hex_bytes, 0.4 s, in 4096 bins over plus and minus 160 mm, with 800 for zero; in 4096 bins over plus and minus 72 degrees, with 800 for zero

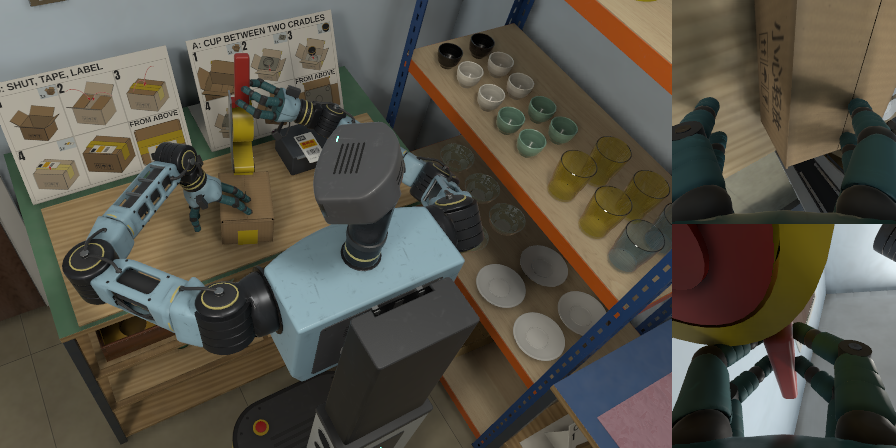R -98 977 1069, -94 -33 -6, 15 -26 -95, 15, tips 18 -18 131, 19 13 130, -19 16 130, -19 -15 131. L -134 1188 878, 39 92 8, 90 -40 17, 112, tips 19 66 131, 19 -66 131, -19 -66 131, -19 66 131. Base. Camera 1278, 10 80 59, 99 -12 0

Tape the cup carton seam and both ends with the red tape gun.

83092B7EE7CC80077AFFF80080080080080B80F8007FD80C800800800800800800800800800194800800800800800800800800800800800800800800800
